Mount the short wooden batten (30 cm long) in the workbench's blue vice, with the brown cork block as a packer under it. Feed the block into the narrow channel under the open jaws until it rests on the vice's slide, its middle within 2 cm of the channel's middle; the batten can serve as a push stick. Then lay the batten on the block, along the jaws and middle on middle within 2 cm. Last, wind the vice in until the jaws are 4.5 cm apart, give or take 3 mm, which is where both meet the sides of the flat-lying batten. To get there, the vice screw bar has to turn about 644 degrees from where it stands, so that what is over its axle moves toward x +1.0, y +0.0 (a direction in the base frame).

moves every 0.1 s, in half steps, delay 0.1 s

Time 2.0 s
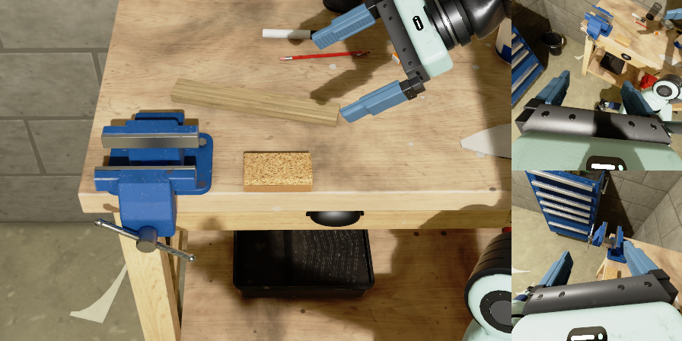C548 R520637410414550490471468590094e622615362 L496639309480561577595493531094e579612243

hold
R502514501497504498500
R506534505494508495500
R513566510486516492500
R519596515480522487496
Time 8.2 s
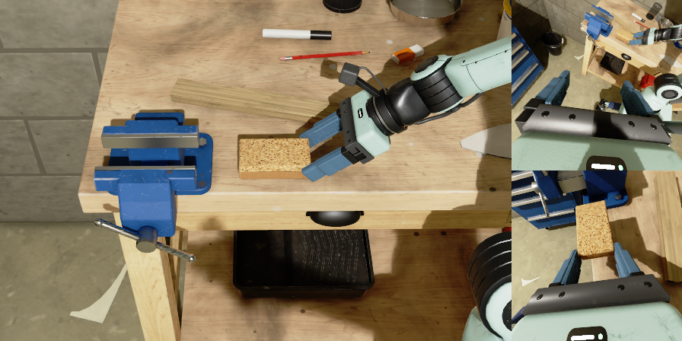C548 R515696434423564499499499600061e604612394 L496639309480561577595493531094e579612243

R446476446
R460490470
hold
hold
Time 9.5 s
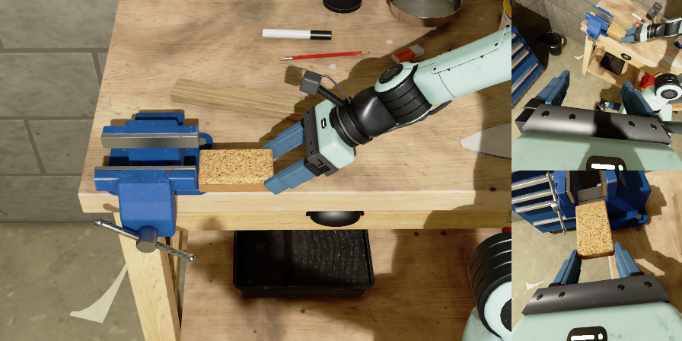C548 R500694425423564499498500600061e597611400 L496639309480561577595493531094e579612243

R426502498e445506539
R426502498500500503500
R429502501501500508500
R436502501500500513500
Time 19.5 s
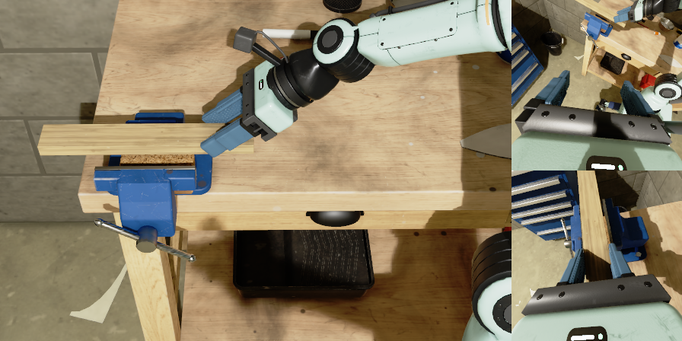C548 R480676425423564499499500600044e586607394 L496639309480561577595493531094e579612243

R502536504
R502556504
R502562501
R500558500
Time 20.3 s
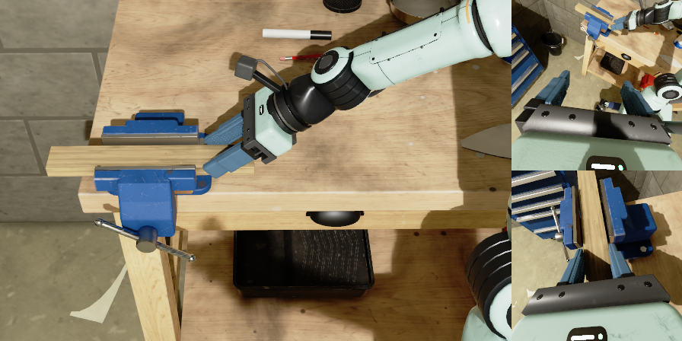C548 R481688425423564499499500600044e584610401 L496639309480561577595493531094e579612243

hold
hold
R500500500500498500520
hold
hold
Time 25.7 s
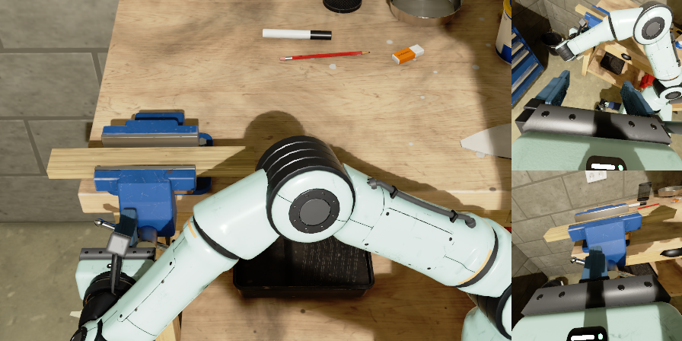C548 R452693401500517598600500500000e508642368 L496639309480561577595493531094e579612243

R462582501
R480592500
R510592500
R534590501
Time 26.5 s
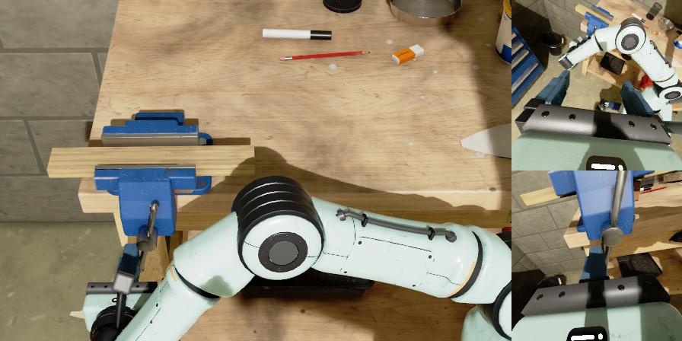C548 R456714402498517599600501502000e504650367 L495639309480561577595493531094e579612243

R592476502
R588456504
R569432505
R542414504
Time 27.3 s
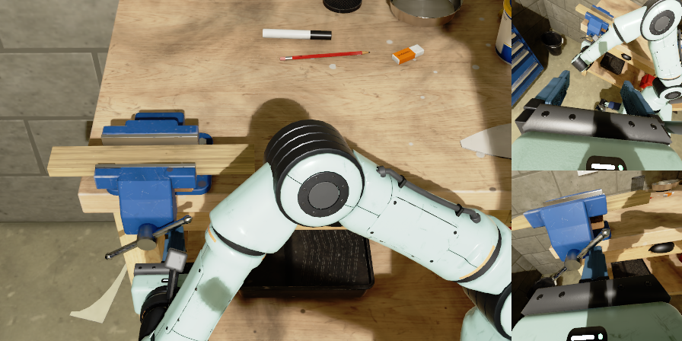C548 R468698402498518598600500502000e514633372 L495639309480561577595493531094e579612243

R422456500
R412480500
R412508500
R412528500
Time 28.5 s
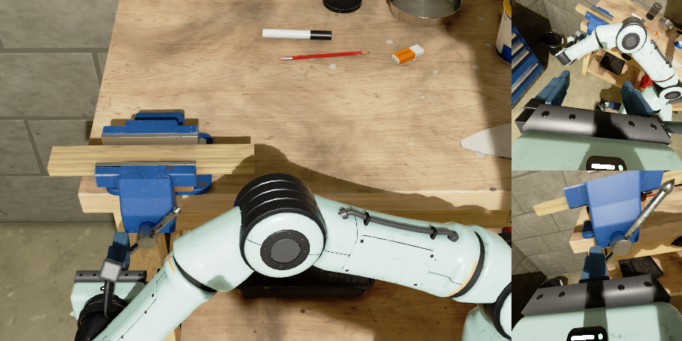C548 R450711403499517599600501501000e503652367 L496639309480561577595493531094e579612243

R592518502
R594494502
R590470504
R583450503
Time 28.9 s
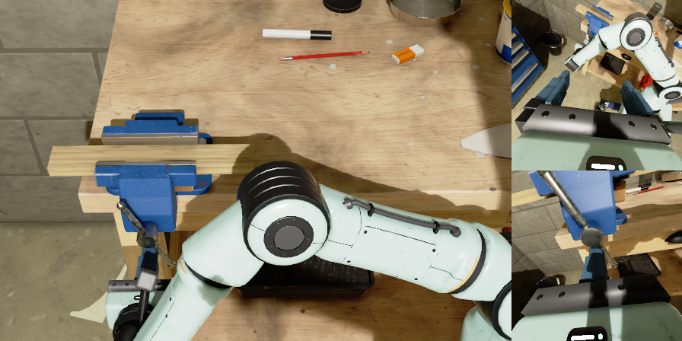C548 R461713403497517598600501503000e507645370 L495639309480561577595493531094e579612243

R562426505
R535414504
R509416504
R495420504
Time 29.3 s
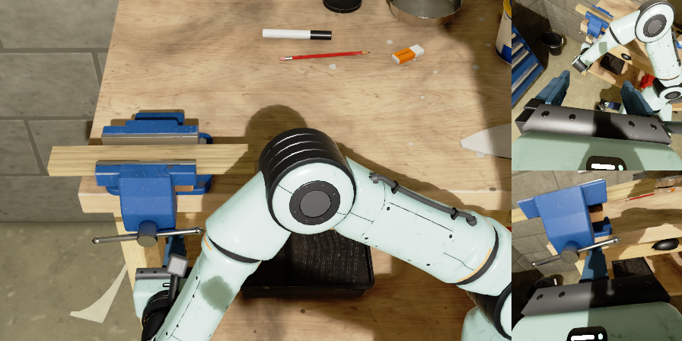C548 R469704404497519598600500503000e513635372 L495639309480561577595493531094e579612243

R483436502
R474454501
R474470501
R477480500
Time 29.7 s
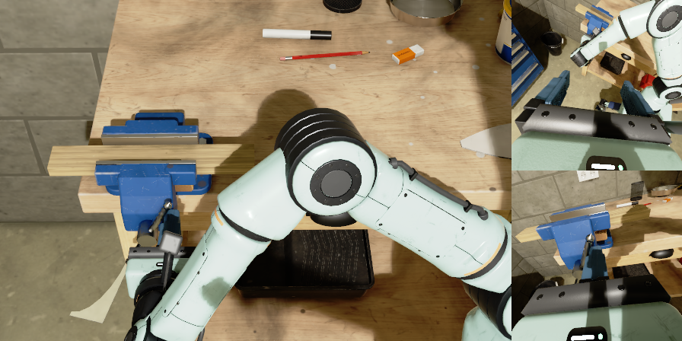C548 R467694404499518598600500501000e515632373 L496639309480561577595493531094e579612243

R484488501
R488492499
hold
hold
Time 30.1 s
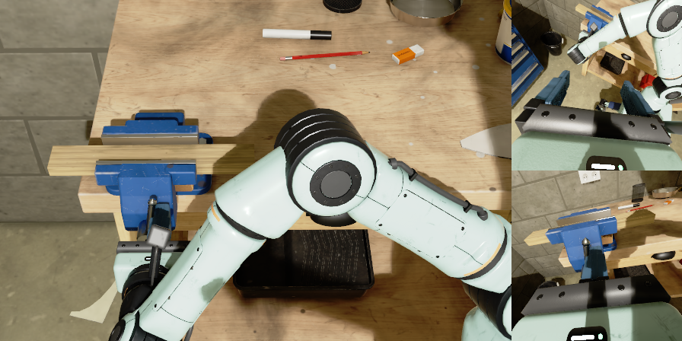C548 R464692404499518598600500501000e515633373 L496639309480561577595493531094e579612243

hold
hold
R505502486
R515504471
R516500447e504494462
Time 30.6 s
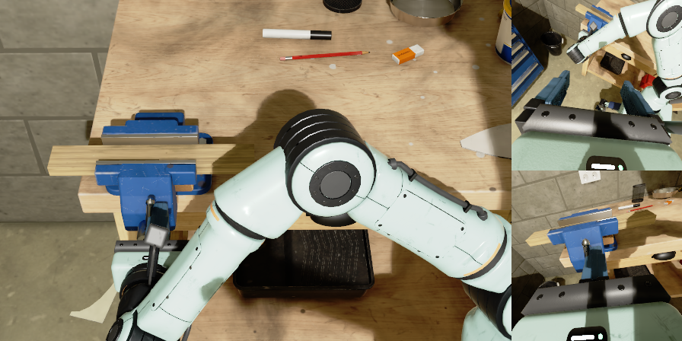C548 R464692404499518598600500501000e515632372 L496639309480561577595493531094e579612243

R511492430496500499500e507490445
R498470428488500499500e516480449
R485450433480500500500
R474432445472500501500
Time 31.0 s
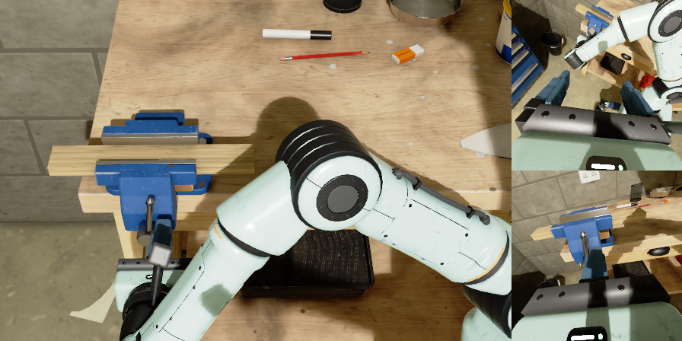C548 R465689393499522598600500501000e517630365 L496639309480561577595493531094e579612243

R470424454467500500540
R472430464468500498540
R478442473474500498540
R485464483483500499540
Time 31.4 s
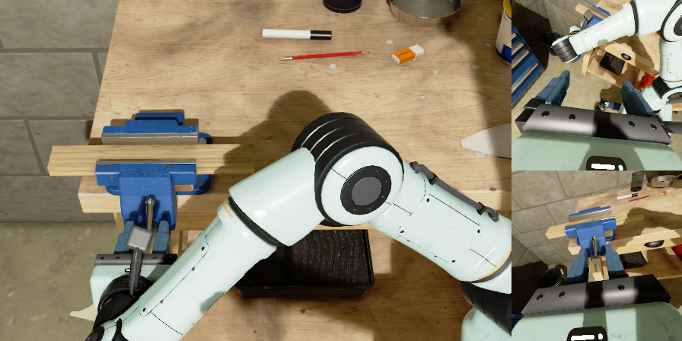C548 R461679387499536593600500501054e521626366 L496639309480561577595493531094e579612243

R493480492490500500536
hold
hold
hold
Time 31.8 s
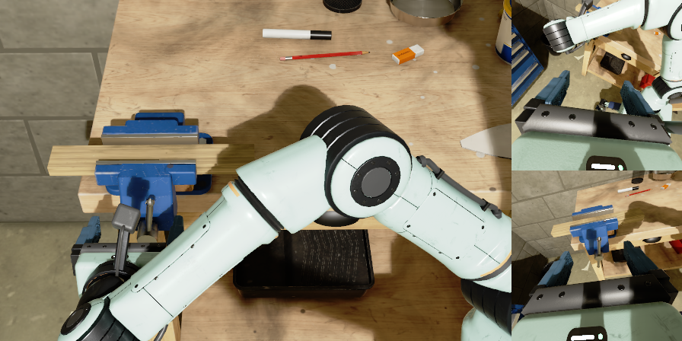C548 R460676385499541591600500501094e522625367 L496639309480561577595493531094e579612243

hold
hold
hold
hold
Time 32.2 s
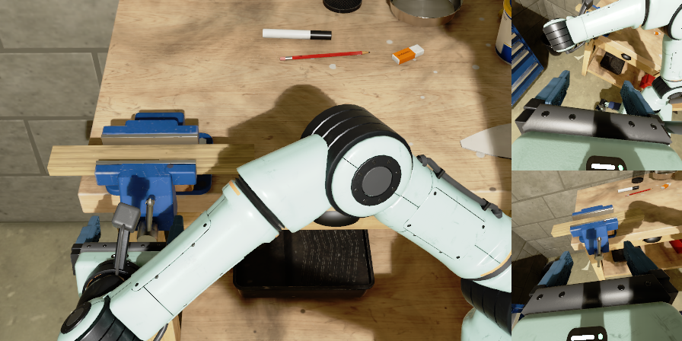C548 R460676385499541591600500501094e522625367 L496639309480561577595493531094e579612243

hold
hold
hold
hold
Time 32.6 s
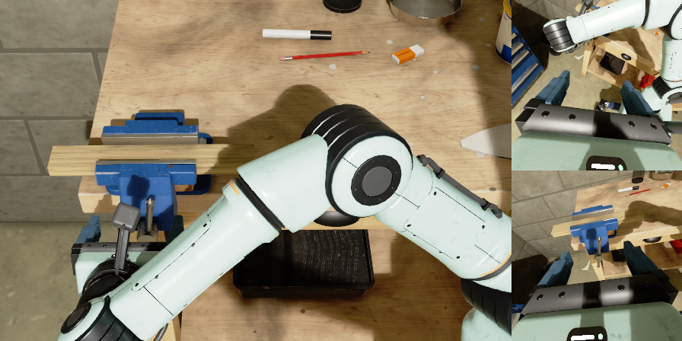C548 R460676385499541591600500501094e522625367 L496639309480561577595493531094e579612243

done
